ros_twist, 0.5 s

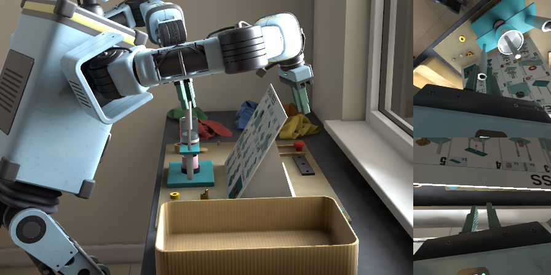R 555 -358 264, 25 -7 -97, 25 97 0, 21. L 339 -109 258, 7 -24 -97, 96 27 0, 18. Base. Camera -489 -1592 654, 49 82 -28, 85 -52 -3

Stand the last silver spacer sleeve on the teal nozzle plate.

right_twist: {linear: {x: 0.000, y: 0.000, z: 0.000}, angular: {x: 0.00, y: 0.00, z: 0.00}}
right_gripper: {position: 0.021}
left_twist: {linear: {x: 0.000, y: 0.000, z: -0.117}, angular: {x: 0.00, y: 0.00, z: 0.00}}
left_gripper: {position: 0.008}
cmd_vel: {linear: {x: 0.000, y: 0.000}, angular: {z: 0.000}}
